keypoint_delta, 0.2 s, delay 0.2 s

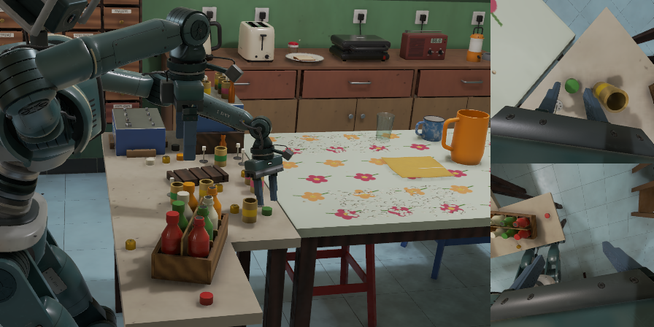R -89 410 1193, 0 100 0, 20 0 -98, 110. L 102 792 1838, 14 98 -17, -74 -1 -68, 44. Base. Camera 838, 2 35 94, 100 -5 0

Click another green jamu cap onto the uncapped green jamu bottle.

R500500500 L501526498 B500500500
